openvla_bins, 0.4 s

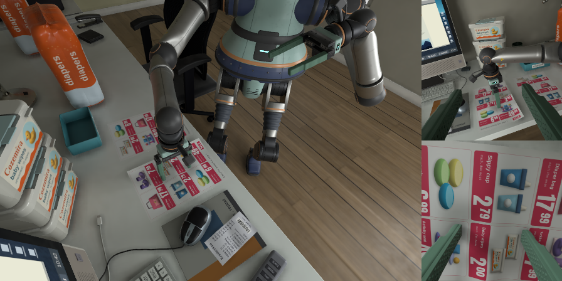R -111 96 732, -4 64 77, -84 40 -37, 80. L 182 -200 581, -89 45 -4, -37 -68 63, 80. Camera 645, 4 -63 -77

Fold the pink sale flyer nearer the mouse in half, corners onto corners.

128 129 129 128 128 128 255 128 128 128 128 128 128 255
